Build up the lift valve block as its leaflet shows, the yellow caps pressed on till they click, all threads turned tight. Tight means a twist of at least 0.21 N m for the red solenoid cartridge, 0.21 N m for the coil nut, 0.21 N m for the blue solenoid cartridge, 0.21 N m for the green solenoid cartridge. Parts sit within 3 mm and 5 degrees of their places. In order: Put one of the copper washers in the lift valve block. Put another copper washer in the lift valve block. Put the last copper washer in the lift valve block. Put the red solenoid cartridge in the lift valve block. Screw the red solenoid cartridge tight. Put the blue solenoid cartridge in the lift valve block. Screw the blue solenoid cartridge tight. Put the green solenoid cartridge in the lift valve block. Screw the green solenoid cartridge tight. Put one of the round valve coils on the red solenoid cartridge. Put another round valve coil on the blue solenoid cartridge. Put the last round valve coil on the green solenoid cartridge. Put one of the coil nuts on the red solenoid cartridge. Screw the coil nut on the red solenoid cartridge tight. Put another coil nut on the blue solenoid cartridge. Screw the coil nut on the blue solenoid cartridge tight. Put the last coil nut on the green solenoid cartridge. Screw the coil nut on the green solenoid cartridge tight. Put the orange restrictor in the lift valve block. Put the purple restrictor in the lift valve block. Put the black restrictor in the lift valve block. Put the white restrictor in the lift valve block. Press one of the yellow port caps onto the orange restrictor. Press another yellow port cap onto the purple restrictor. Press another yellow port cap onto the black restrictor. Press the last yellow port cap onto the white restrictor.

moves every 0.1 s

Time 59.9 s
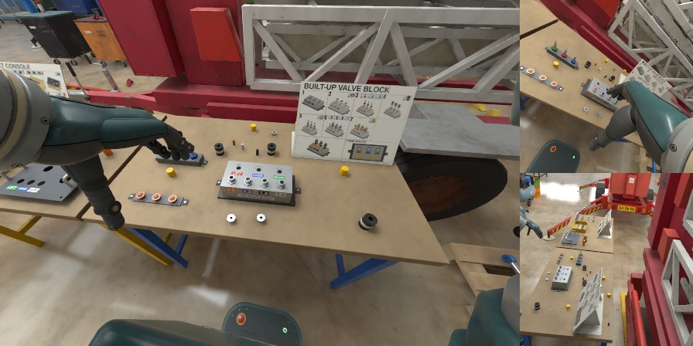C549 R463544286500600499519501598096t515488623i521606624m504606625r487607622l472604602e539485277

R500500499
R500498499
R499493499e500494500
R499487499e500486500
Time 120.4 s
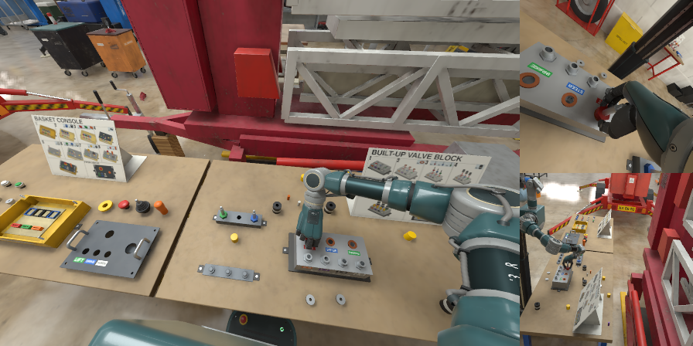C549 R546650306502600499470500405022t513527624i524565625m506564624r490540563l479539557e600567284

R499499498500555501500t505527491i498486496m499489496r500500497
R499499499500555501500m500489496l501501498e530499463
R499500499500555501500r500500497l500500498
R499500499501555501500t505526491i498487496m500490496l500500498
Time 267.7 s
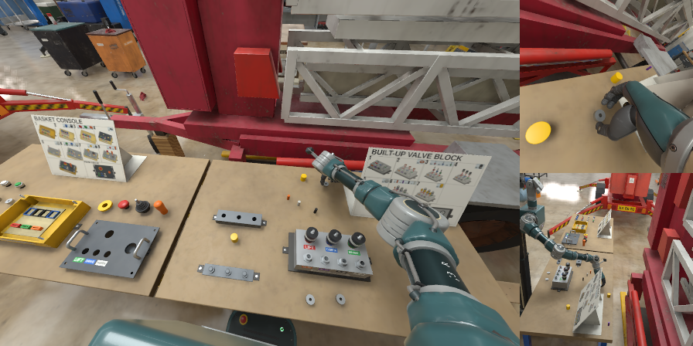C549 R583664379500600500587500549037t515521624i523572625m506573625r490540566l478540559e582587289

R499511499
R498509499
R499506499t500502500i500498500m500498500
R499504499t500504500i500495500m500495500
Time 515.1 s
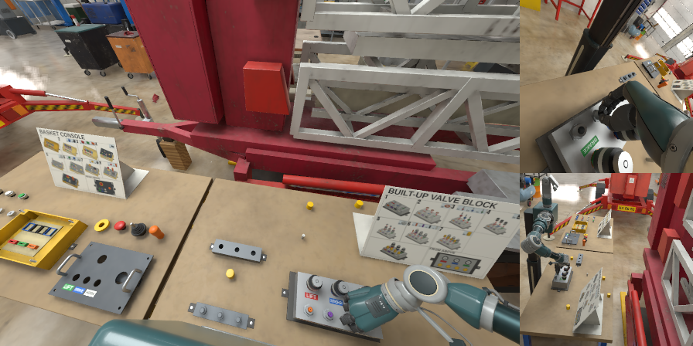C548 R566654251494600496406493467003t515539624i524556626m506556625r490543556l478542551e626556215

Rt500499500i500501500m500501500
Rt500499500i500502500m500502500
R499498499t500498500i499502500m500502500
Rt500498500i499502500m500503500
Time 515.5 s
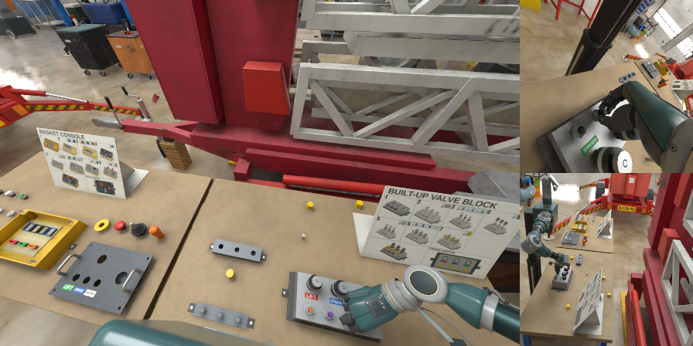C548 R566654251494600496406493467008t515536625i524559626m506559625r490543556l478542551e626556214

Rt500492499i500508499m500508499r500499502l500499501
R498498500m500507500r500500504l501498505
R498493499i500505500m500504500r500499504l500499504
R499485500t500498500i500501500r500497504l501498504
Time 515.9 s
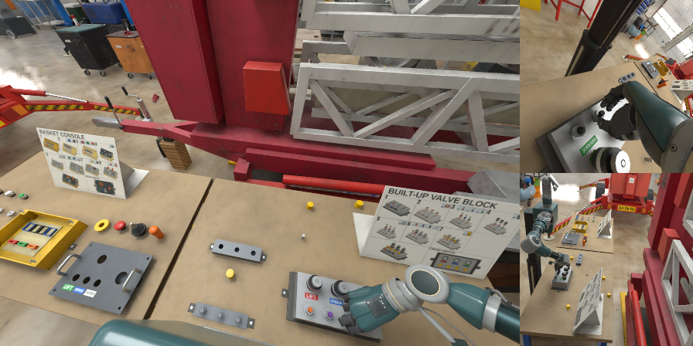C548 R566652251494600496406493467022t515529624i524566625m506566625r490542560l478540555e626555213

R497470505500501500500i500499500m500499500r500497504l501498503
R494458513500502500500r500499505l501499503
R489462530501503499500
R485475546500504499500l500500501
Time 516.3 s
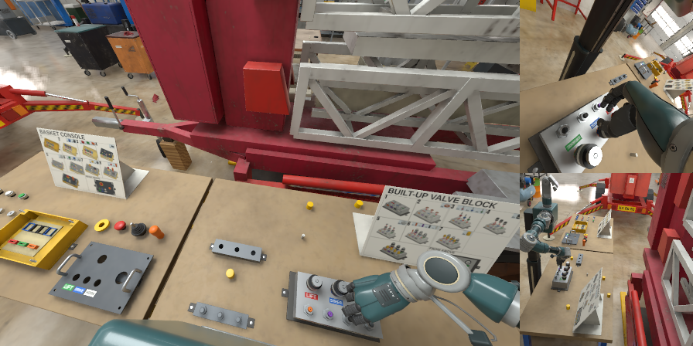C548 R564638258495600498405494469022t515528624i524565625m506565625r490540565l479539558e626554211

R482492557500505499500l500500501
R482505560501505498500
R481515559501505498500e496509564
R481520556501506499500e491510561
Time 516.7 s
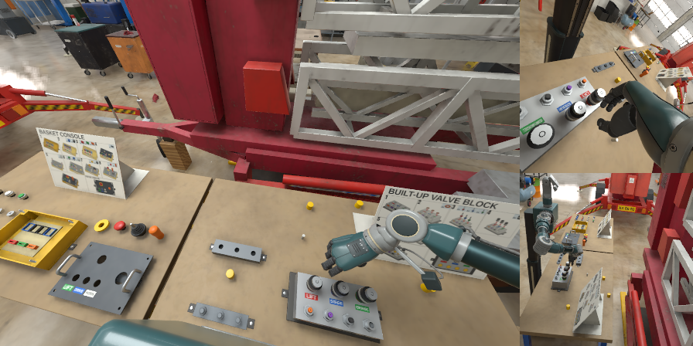C549 R557639282497600498403496476022t515528624i524565625m506565625r490540566l479539559e626558235

R481523555502506499500e487511556
R482526553502505499500e483515552
R484530550502505499500e480519547
R485534545501505498500e479521540
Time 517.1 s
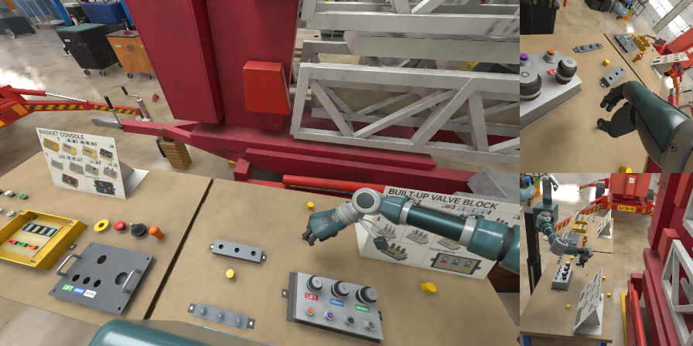C549 R550650305498600499401498483022t515528624i524565625m506565625r490540566l479539559e619564258

R489535533e479521533
R493535521502502499500e484520520
R497529509e489517511
R498521502501501500500
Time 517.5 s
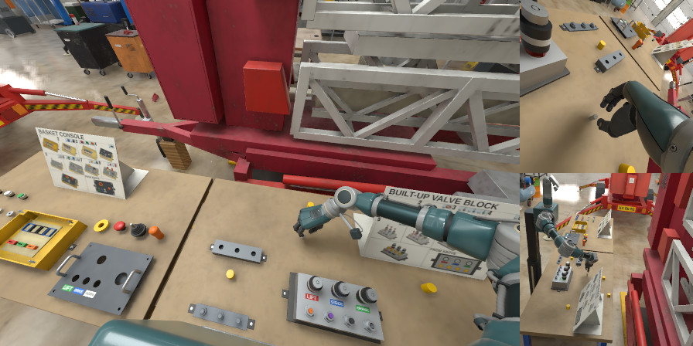C549 R547664316500600500401500487022t515528624i524565625m506565625r490540566l479539559e611572268

R499511499
hold
hold
hold
R499503499
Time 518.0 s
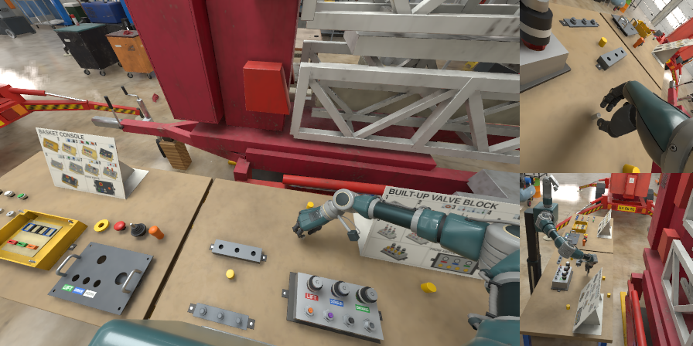C549 R546667316500600500401500487022t515528624i524565625m506565625r490540566l479539559e611573269

R500508499501500499500
R500511499
R499510499
R498508499
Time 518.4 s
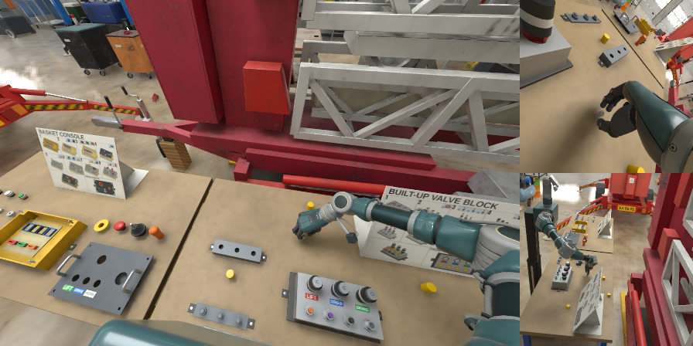C549 R547671316500600500401500487022t515528624i524565625m506565625r490540566l479539559e610576269

R498506499t500502500i500498500m500498500
R499504499t500504500i500496500m500496500
R499502499t500504500i500495500m500495500
Rt500504500i500495500m500495500
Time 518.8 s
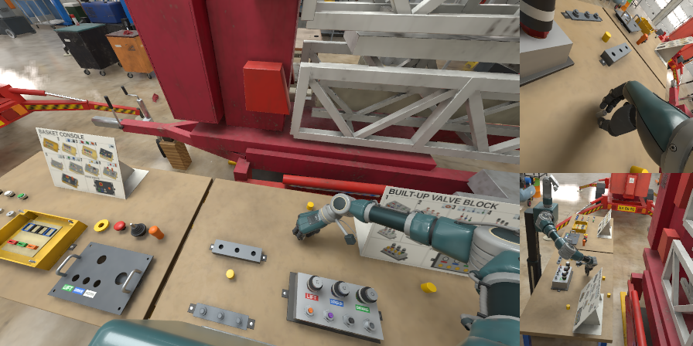C549 R547673316500600501401500487015t515532624i524561625m506561625r490540566l479539559e609577269

Rt500504500i500495500m500495500
Ri500495500m500495500
Rt500504500i500495500m500495500
Rt500499500i500495500m500495500
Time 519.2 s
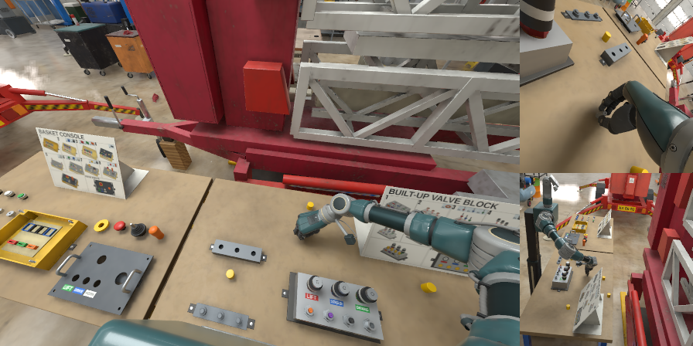C549 R547673316500600501401500487006t515535624i524556626m506555626r490540566l479539559e609577269

Rt500503499i500499499m500499499
R499498499t501508497i499497498m500498498r500500498l500501499
R500487498t501514496i499496498m500497498r500500497l501500497
R500473497t501513496m500495497r500500497l501501497e509483495
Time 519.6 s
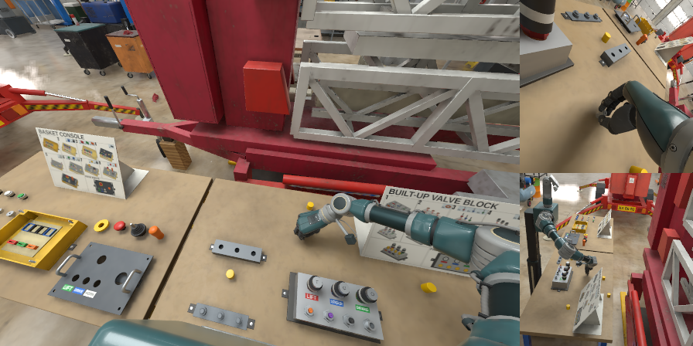C549 R547671315500600500401500487004t515536624i524555625m506555625r490540564l479539558e610576269

R503459492i498494498r500500497e514475490
R506451485t501510497i498492497m500494497r500500497l501501498e519471480
R510450475499499500500l500500498e521472471
R514455467r500500497l500500498e521476463
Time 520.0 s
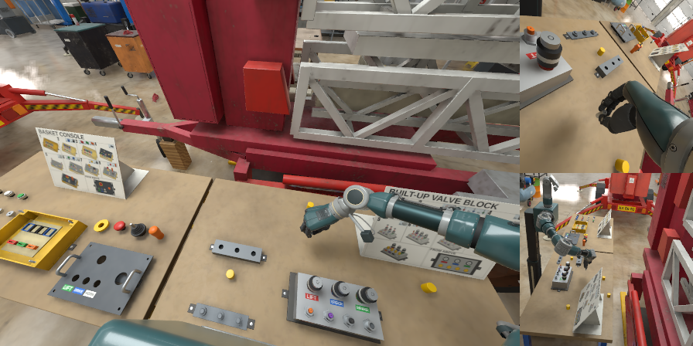C549 R550651310500600501401500487003t516537624i524555625m506554625r490540561l479540555e617564261

R517463460e520481455
R519469456500499500500m499495498r500501497l500501498e518484448
R521476452e514487444
R523481449499499500500
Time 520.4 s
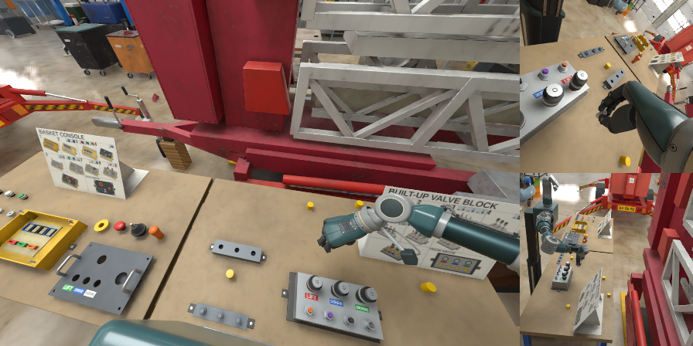C549 R558638292500600501401500486002t516537624i524555625m506554625r490541558l478541552e625556239

R523486448r500501499l500501499
R523489448499499500500
R524494447
R524499447499499500500m500496498r500501499
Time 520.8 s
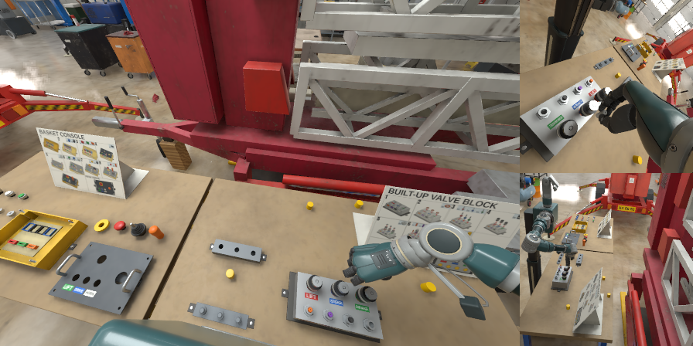C548 R569632270500600501401500485002t516537624i524555625m506554625r490542557l478542551e625553210

R523507448
R522515452499499499500
R516524465e490497474
R509530480
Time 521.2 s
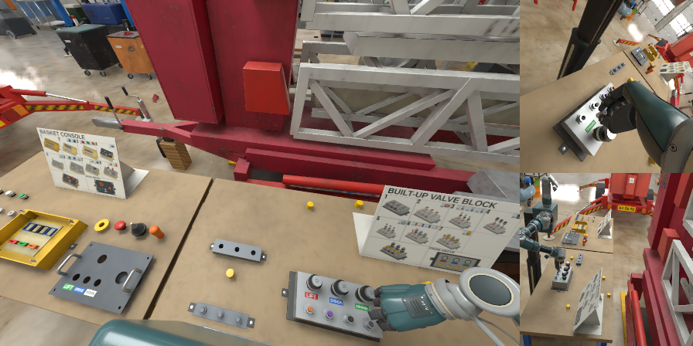C548 R578638251500600500401500484002t516537624i524555625m506554625r490542556l478542551e620550192

R504528492
R501521498
R499511500
R499503500
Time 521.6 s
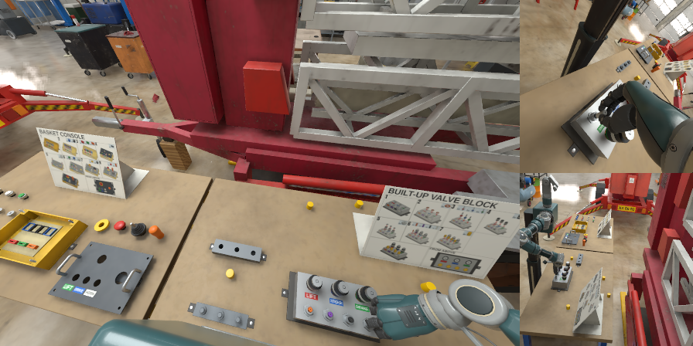C548 R579647248500600500401500484002t516537624i524555625m506554625r490542556l478542551e621551194

hold
hold
R499500500500500501500
R499501501499500503500
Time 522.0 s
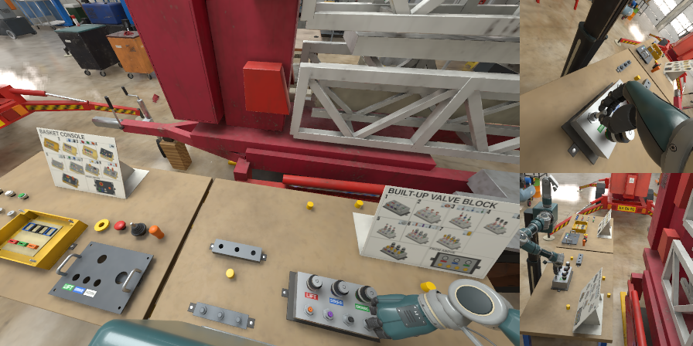C548 R579647248500600500401500484002t516537624i524555625m506554625r490542556l478542551e621551195

R499503501498499505500
R499505501
R499506500499500501500
R499505500
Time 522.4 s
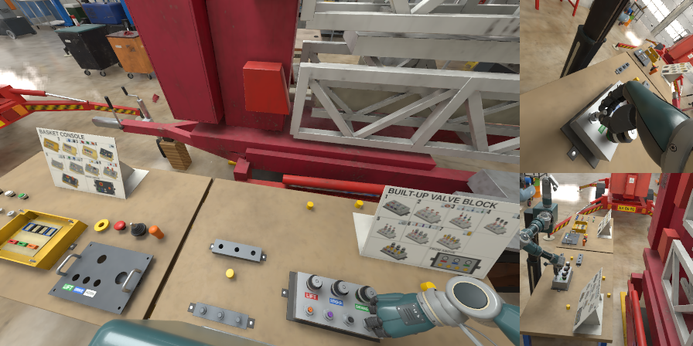C548 R579649248495600498402495483002t516537624i524555625m506554625r490542556l478542551e622552198

R499505500
R499505500
R499506500
R499506500
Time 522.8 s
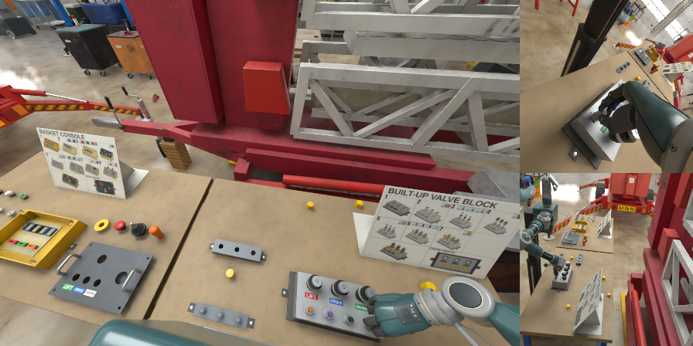C548 R579652249495600497402495483002t516537624i524555625m506554625r490542556l478542551e623552200

R499505499
R498505499
R498505500
R499504500
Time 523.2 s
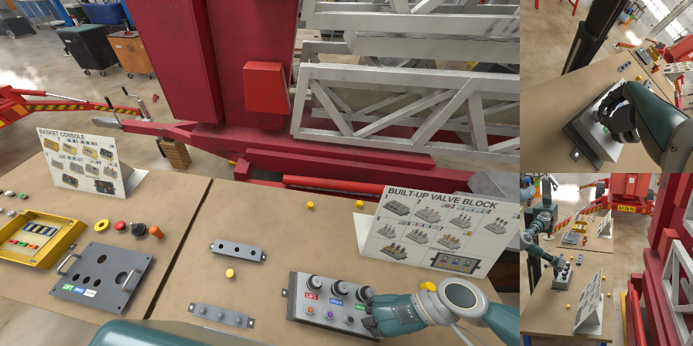C548 R579654248495600497402495483002t516537624i524555625m506553624r490542556l478542551e624553202

R499499500
R499499500t500510497m500498500
hold
hold
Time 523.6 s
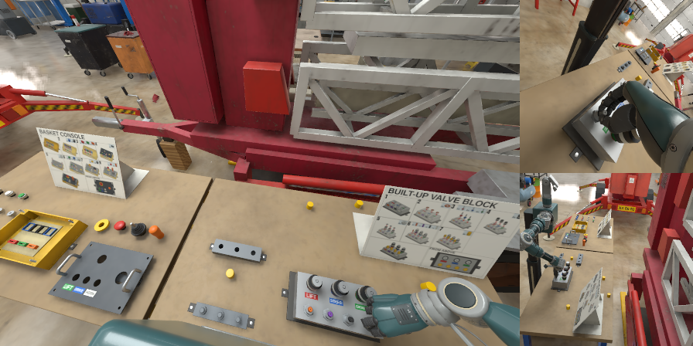C548 R579654248495600498402495483002t515537624i524555625m506554625r490542556l478542551e624552202

hold
hold
Rt500508498i498493498
R499499500t500503499i499498499m500499499
Rt500499500i500501500m500501500
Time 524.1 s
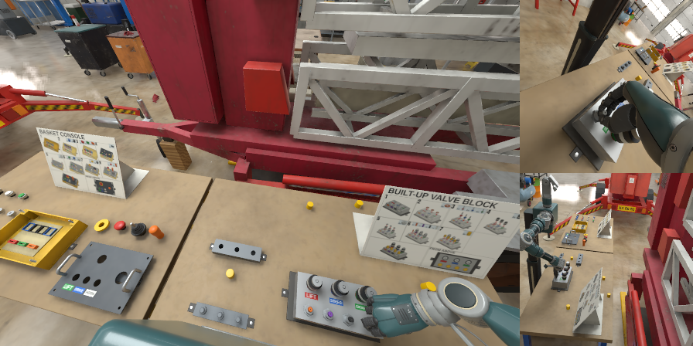C548 R579654248495600498402495483003t515537624i524555626m506554625r490542556l478542551e623552202

R499498500i500501500m500501500
Rt500498500i500502500m500502500
Rt500498500i500502500m500503500
R498499499t500495500i500506500m500507500r500500501l500500501
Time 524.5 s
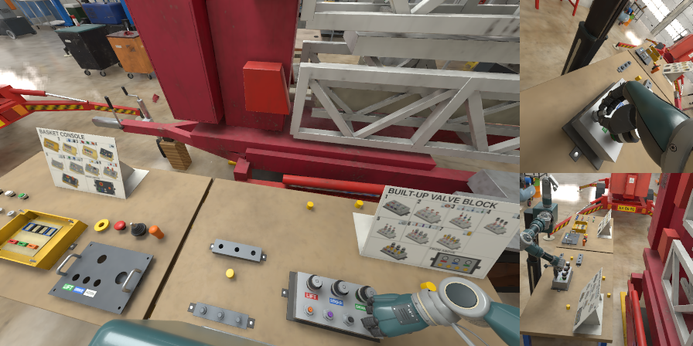C548 R579653249495600498402495483008t515534624i524558626m506556625r490542556l478542551e623552201

R499497499t500493500i500508500m500509500r500500503l501498503
R499493500t500495500r500499503l500499503
R502488501500501500500t500499500i499501500m500502500r500498506l500498505
R517483506500505500500t500496500i499505499m500505500l500500503
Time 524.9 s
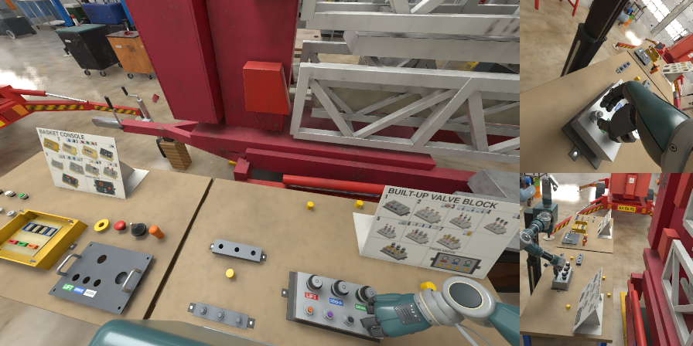C548 R580651249495600497401495484021t515529624i524565626m506565625r490541560l478540555e623552199

R535482512500510499500t500492500i500508499m500508500r500499505l500500503
R549492517500515499500i500507500r500500502
R556503520500518499500r500500502l500500502
R559510522501521498500l501499502
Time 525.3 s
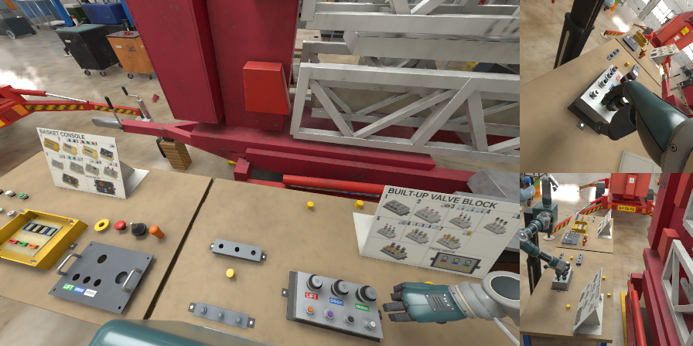C548 R599647255496600498400496504036t515521624i524572625m506572625r490540565l478540558e622551196

R559512523501522498500
R558514521500523498500
R558515521500522498500
R557517520500521498500
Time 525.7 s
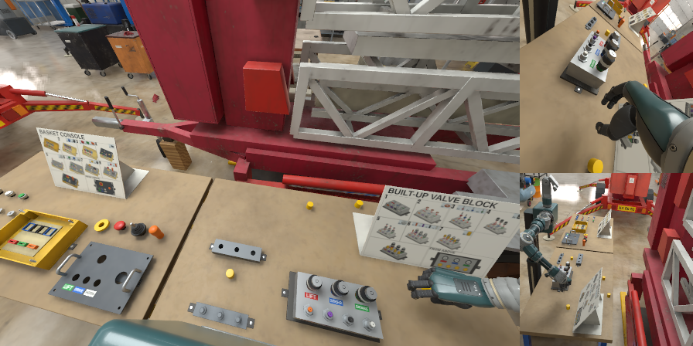C548 R625653265497600500407497537037t515521624i524572625m506572625r490540566l479539560e624553204

R554519519500519497500
R545520516500514497500
R534521512500510498500
R518520507500505499500
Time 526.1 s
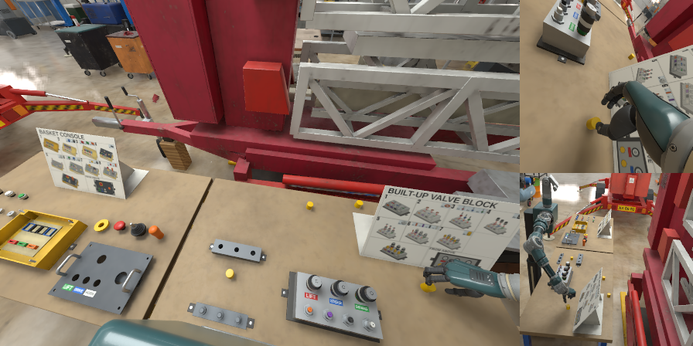C548 R645662272499600500418499557037t515521624i524572625m506572625r490540566l479539560e626558220

R505518501500502499500
R498510498
R498503497
hold
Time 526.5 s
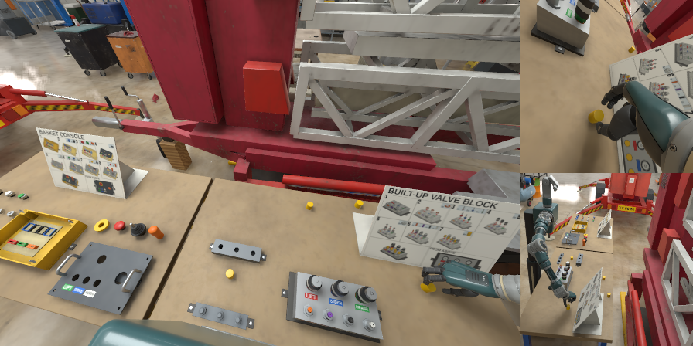C548 R647666273500600500419500558037t515521624i524572625m506572625r490540566l479539560e626561223

hold
hold
R498499500
R497499500
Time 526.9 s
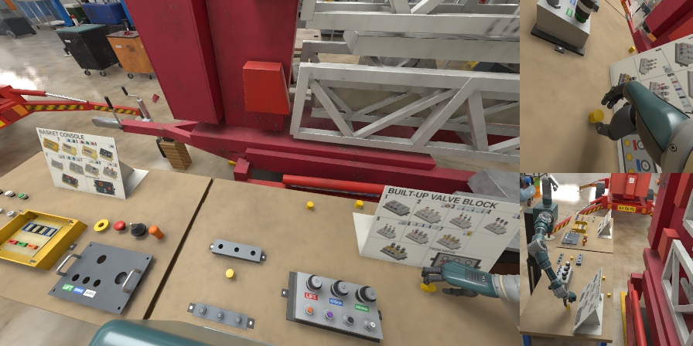C548 R647667273500600500419500558037t515521624i524572625m506572625r490540566l479539560e626561223

hold
hold
hold
R498503499
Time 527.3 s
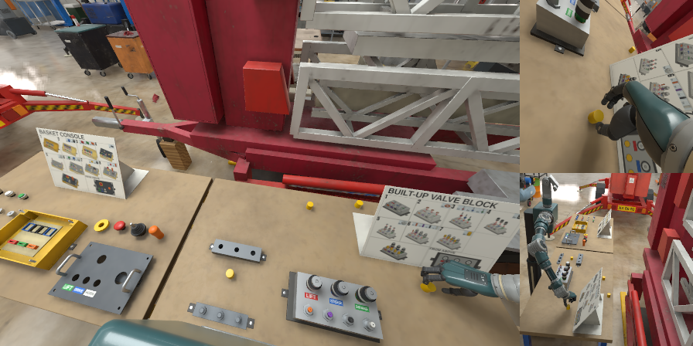C548 R647667273500600500418500558037t515521624i524572625m506572625r490540566l479539560e626561223

R498507498
R498511498
R499512498
R498509499
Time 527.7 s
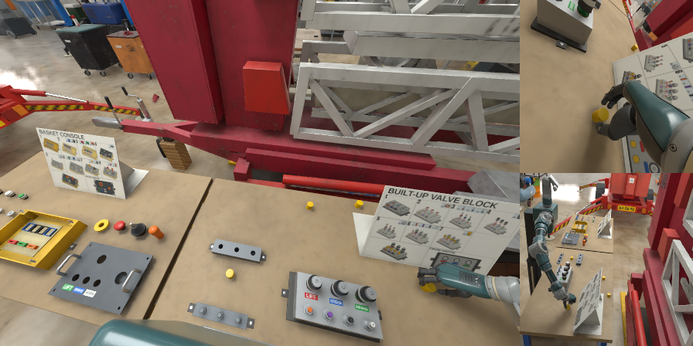C548 R647672272500600500418500558037t515521624i524572625m506572625r490540566l479539560e625565225

R498506499500500500500t500503500i500497500m501498500
R499503499t500505500i500495500m501496500
R499502499t500505500i500495500m500496500
Rt500504500i500495500m500496500
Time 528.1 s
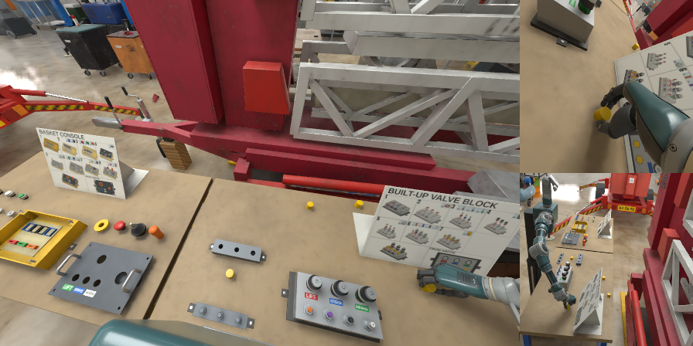C548 R647673273500600500418500558028t515526624i524567625m506569625r490540566l479539560e625567226

Rt500504500i500495500m500496500
Ri500495500m500496500
Rt500499500i500497500m500496500
Rt500501500i500499500m500501500
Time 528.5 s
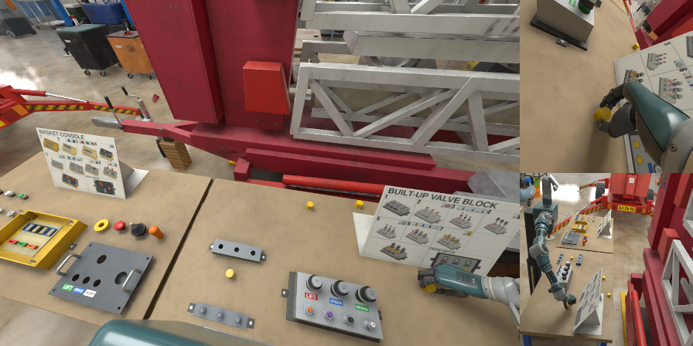C548 R647673273500600500418500558024t515526625i524564626m506565625r490540566l479539560e625567226

Rt501509498i499496499m500498499r500500499l500500499
Rt502517496i499493498m500495498r500500497l500500497
Rt502521494i498490497m499491497l501500497
R497492498t502519494i498489496r500500497
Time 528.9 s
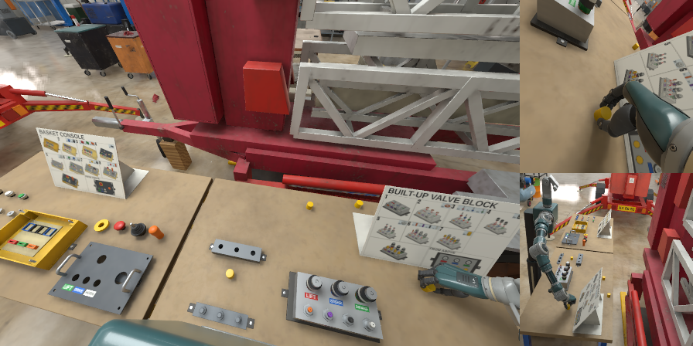C548 R647673272500600500418500558020t515529624i524564626m506565625r490540563l479539557e625567226

R496480498500498500500t502519494i498488496m499490497r500500497l501501498e501492487
R491467494500495500500l500500498
R481459487500492500500r500500497l500500498
R469458483500489500500l500500498
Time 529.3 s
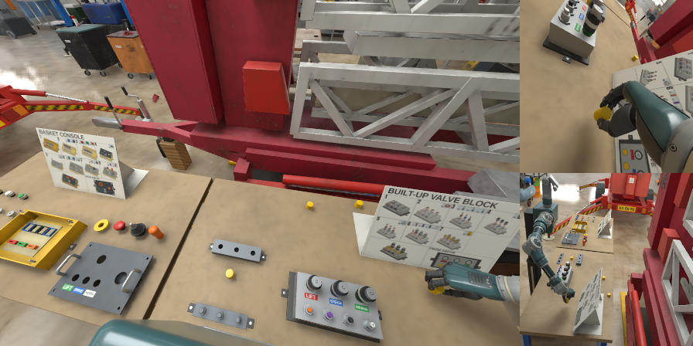C548 R641659269500600500414500550020t515529624i524563625m505564625r491540560l479539554e625558216

R460464478500487500500t501520494r500501497l500501498
R454472477500485500500
R450478477500484501500
R446483479499483501500r499501499l500501498
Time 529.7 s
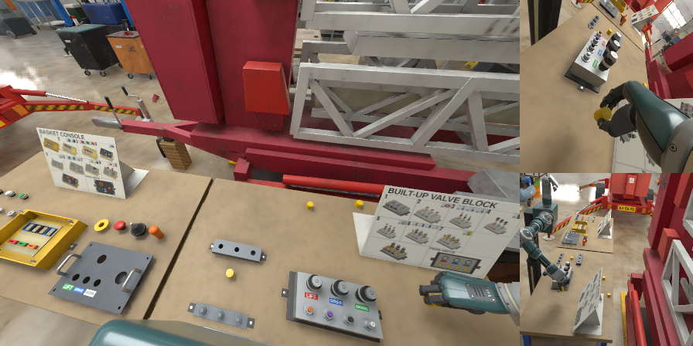C548 R622648260501600500405501530020t515529624i524563625m505564625r491541558l479540553e623546202

R445487481499483501500
R443490483500482501500
R442492485500482501500r500501499
R442493488500482501500
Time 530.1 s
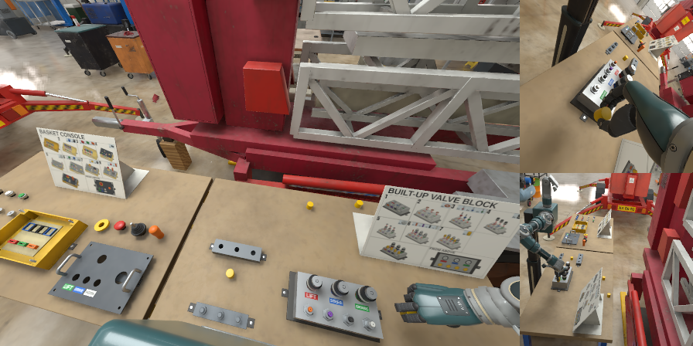C548 R598643253500600500400500503020t515529624i524563625m505564625r490542556l478541551e621540198

R441494492500481501500
R441495495499482500500
R441495498499483500500
R441495500500483501500
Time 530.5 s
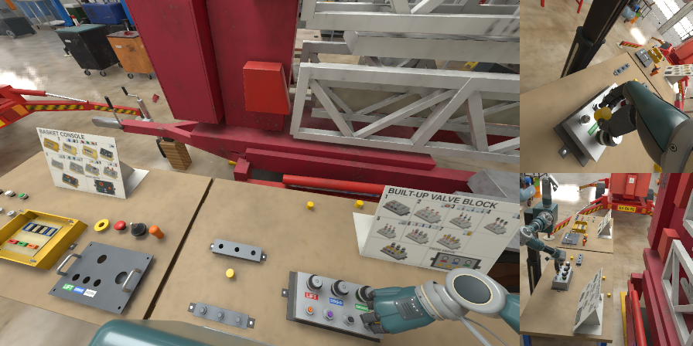C548 R573641251500600500403500477020t515529624i524563625m505564625r490542556l478541551e623543202

R440495503500484501500
R441497506500486500500
R442499508500487500500
R447501509500489500500e500544547
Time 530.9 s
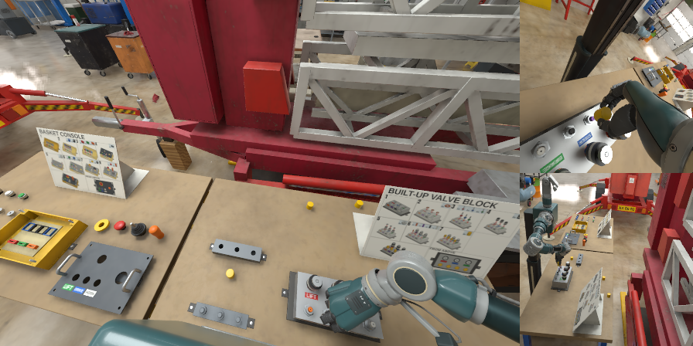C548 R549641254500600500410500457020t515529624i524563625m505564625r490542556l478541551e626560217

R454504510500492500500e495539547
R468508507500495501500
R484513502500498501500
R495512499
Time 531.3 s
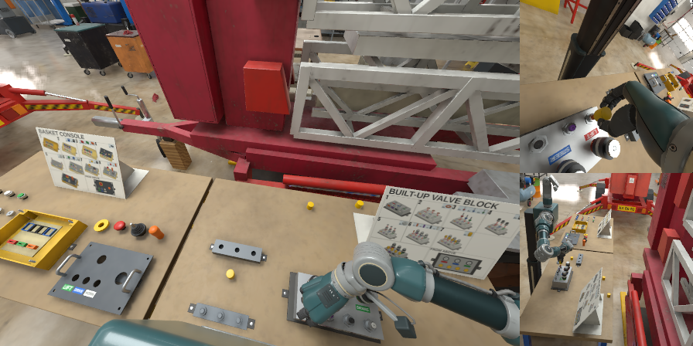C549 R538645256500600499413500451020t514529624i524563625m505564625r490542556l478541551e624573232

R499506499
hold
hold
R498500499
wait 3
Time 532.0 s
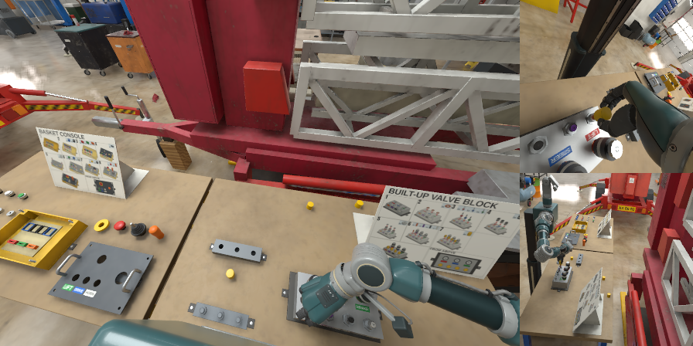C548 R538646256500600500413500451020t514529624i524563625m505564625r490542556l478541551e623574232

hold
R499500499
R500501499
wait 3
R499501499
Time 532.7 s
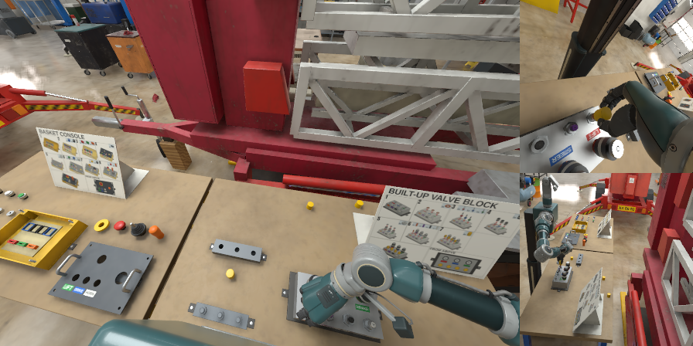C548 R538646256500600500413500451020t514529624i524563625m505564625r490542556l478541551e624574232

R499504499500500501500
R499507498
R499510499
R498511500
